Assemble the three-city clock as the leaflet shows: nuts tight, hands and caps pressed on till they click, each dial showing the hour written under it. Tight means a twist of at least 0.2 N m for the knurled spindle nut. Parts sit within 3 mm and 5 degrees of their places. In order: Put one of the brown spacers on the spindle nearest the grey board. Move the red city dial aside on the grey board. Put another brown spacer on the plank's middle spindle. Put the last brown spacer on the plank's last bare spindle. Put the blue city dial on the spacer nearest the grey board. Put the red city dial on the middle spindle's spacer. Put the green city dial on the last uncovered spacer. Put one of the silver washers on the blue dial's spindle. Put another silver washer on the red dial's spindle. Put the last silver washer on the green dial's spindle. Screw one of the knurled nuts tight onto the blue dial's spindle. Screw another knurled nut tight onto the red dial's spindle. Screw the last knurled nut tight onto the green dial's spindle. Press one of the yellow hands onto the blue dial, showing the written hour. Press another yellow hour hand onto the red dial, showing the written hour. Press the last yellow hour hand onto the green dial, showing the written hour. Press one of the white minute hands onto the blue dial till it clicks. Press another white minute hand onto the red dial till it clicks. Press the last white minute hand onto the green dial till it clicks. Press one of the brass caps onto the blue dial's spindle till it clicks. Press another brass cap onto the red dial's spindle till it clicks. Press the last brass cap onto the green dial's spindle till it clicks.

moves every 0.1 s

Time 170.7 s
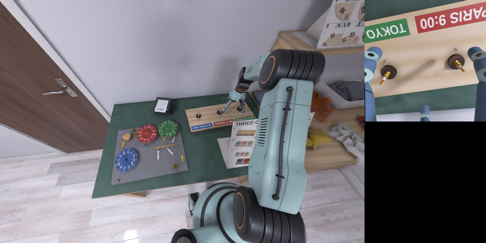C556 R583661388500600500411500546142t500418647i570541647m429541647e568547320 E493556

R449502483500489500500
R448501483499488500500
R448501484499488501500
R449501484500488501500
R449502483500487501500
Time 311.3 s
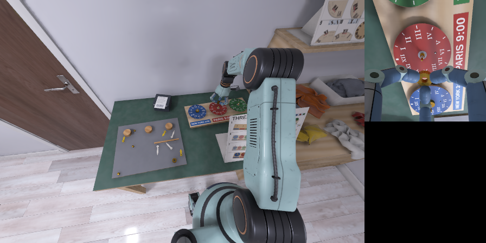C556 R564656396500600500456500410019t500482632i514508632m484509632e557548322 E493556

R509509503500495500500
R502507501t500501499
hold
hold
hold
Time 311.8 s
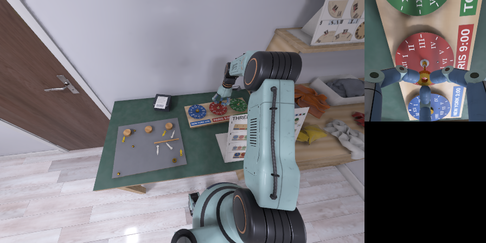C556 R567659397500600500460499408019t500482632i514508632m484509632e558550323 E493556

R499504500
R499510500501500500500
R500516500
R500520500i499499499
R500518500
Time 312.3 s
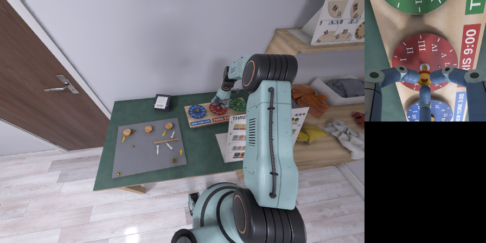C556 R566665397500600500460500408019t500482632i514508632m484509632e558553325 E493556

R500512500
R500506499
hold
hold
R500500500500500499500
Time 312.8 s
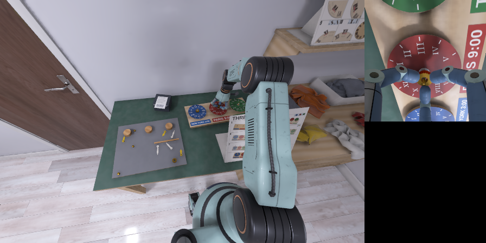C556 R566668397500600500460500408019t500482632i514508632m484509632e559555326 E493556

R500502501
R499504500
R500505500
R500505500
R500503500
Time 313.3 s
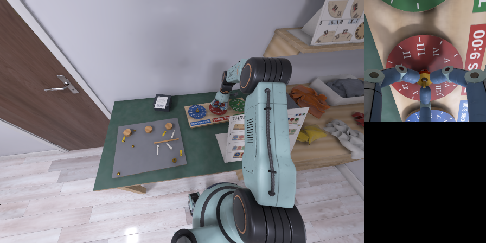C556 R566670397500600501460501408019t500482632i514508632m484509632e558556326 E493556

R500503500
hold
R500500500t500502499i498499500m502498499
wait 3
Rm503498498
hold
R500501500500504500500i499500500m502498499
R500501500500524500500
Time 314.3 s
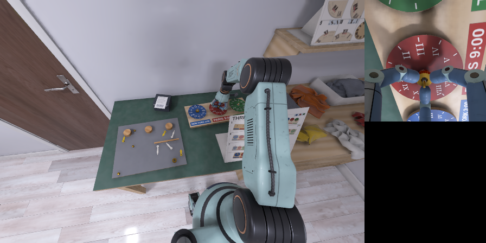C556 R566670397501600500454501411019t500481632i514508632m484509632e558556326 E493556

R500501500500546500500
R500501500500556500500i498499499
R500501500500558500500m503498498
R501501500500558500500
R501501500500558500500
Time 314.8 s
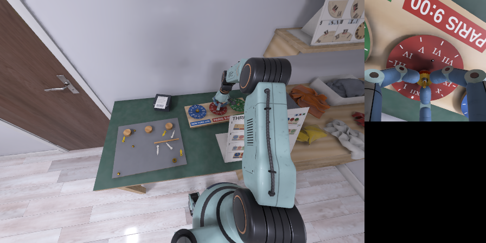C556 R566670397501600500400501497019t500482632i514508632m484509632e558556326 E493556

R501501500500558500500
R501501500500559500500
R501501500500558500500m502497498
R501501500499558500500
R501501500499558501500m503496498
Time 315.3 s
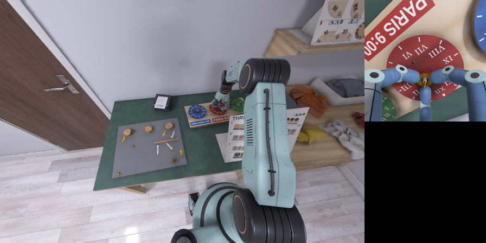C556 R566670397500600499452501588019t500482632i514508632m485509632e558556327 E493556

R501501499500559500500
R501501499500558500500
R501501499500558500500
R501501499500558500500
R501501499499559500500
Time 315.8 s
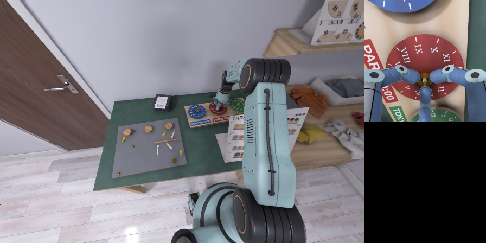C556 R566670397500600500557500582019t500482632i515508632m485509632e558556327 E493556

R501501499499558500500
R501501498500558500500
R500501498500558500500
R500501499500558500500
R500501499500558500500
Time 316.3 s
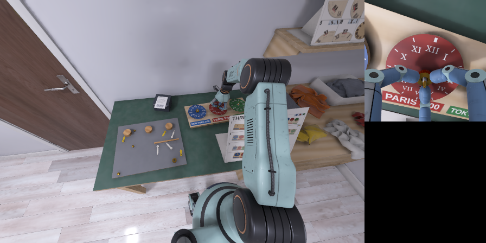C556 R566670397500600500599500487019t500481632i515508632m485508632e559556327 E493556

R500501499500559500500
R500501499500559500500
R500501499500558500500
R500501500500557500500
R500501500500554500500
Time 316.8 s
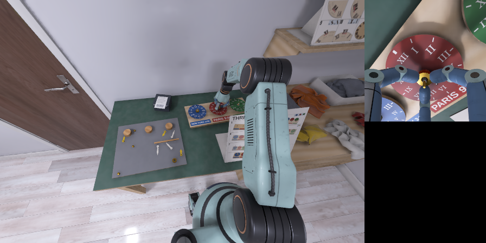C556 R566670397500600501533501406019t500481632i515508632m485508632e559556326 E493556

R500500500500534500500
hold
Ri498500499m502498498
R500501500500500500500t500502500m502499499
hold
Rt500501500i499500500m501499499
Rm500499500
Rt500499500i501500500m499500500
R500501500500499500500t500496500i503502500m497502500
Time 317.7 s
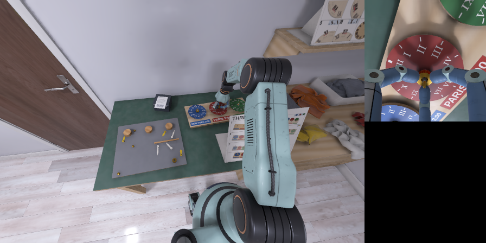C556 R566670397500600501514501401020t500481632i515508632m484508632e558556326 E493556

R500501500500495500500t500495500i504502500m496502500
R500500500500475500500t500497500i504502500m497502500
R500500500500453500500i503502500
R500500500500443500500m499501500
R500500500500441500500
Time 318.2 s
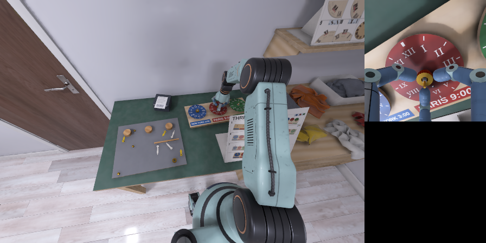C556 R566670397500600501575500434029t500477632i520511632m481511632e558556326 E493556

R500500500500442500500m499501501
R500501500500442500500
R500501500500441501500
R500500500500442501500
R501500500500441500500
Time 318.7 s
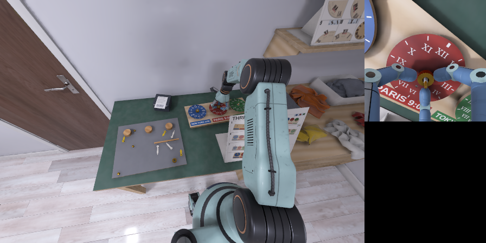C556 R566671397499600500592501538030t500477632i520511632m480511633e559556327 E493556

R500500500500442500500
R500501500500442500500
R500501500500442500500
R500501500500442500500
R500500500500441500500
